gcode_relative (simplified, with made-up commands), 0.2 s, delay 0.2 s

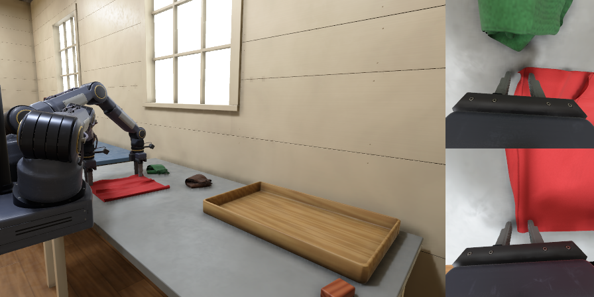R 332 391 816, 4 8 -100, -5 -100 -8, 34. L 587 380 816, -1 -1 -100, -6 -100 1, 37. Base. Camera -101 -921 1208, 71 68 -17, 70 -72 3

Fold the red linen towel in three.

T1 G91 G1 X0.0 Y-3.3 Z-0.3 A-0.8 B0.4 C0.0 S12.4
T2 G91 G1 X-0.2 Y-4.0 Z-0.2 A-0.2 B0.1 C0.0 S12.7
